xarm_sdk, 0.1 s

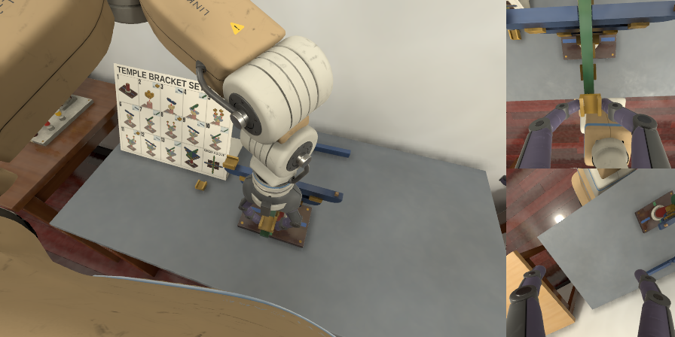R 353 -294 422, 0 0 -100, 49 87 0, 126, tips 0 -74 146, 0 74 147. L 268 74 258, 0 0 -100, 7 -100 0, 25, tips 0 21 146, 0 -20 146. Base. Head 23 54. Camera 84 26 702, 53 23 -82, 39 -92 0
right.set_servo_cartesian([353.1, -294.3, 421.8, -179.7, -0.2, 150.6])
right.set_gripper_position(850)
right.move_thumb(0.0, -74.4, 146.1)
right.move_index(0.0, 73.7, 146.7)
left.set_servo_cartesian([268.3, 73.9, 257.8, -179.9, 0.1, 4.1])
left.set_gripper_position(167)
left.move_thumb(0.0, 21.1, 145.6)
left.move_index(0.0, -20.4, 146.2)
base.move(0.0, 0.0, 0.0)
head.move(22.8, 54.5)

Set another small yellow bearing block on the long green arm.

left.set_servo_cartesian([269.4, 74.1, 254.7, -180.1, 0.0, 4.3])
left.set_gripper_position(70)
left.move_thumb(0.0, 10.7, 142.1)
left.move_index(0.0, -5.4, 141.1)
